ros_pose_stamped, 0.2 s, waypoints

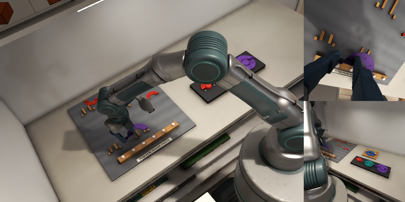R 473 374 82, 1 -18 -98, 8 -98 18, 36. Base. Camera -143 602 1074, 54 -30 -78, -60 -79 -11
pose: {position: {x: 0.4727, y: 0.3739, z: 0.0820}, orientation: {x: 0.995, y: 0.039, z: 0.003, w: 0.090}}
gripper: {position: 0.0361}
base: {forward: 0.0000, left: 0.0000, turn_left: 0.000}

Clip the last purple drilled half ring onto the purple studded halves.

pose: {position: {x: 0.4548, y: 0.1861, z: 0.0820}, orientation: {x: 0.925, y: -0.368, z: -0.036, w: 0.088}}
gripper: {position: 0.0330}
base: {forward: 0.0007, left: 0.0000, turn_left: 0.000}
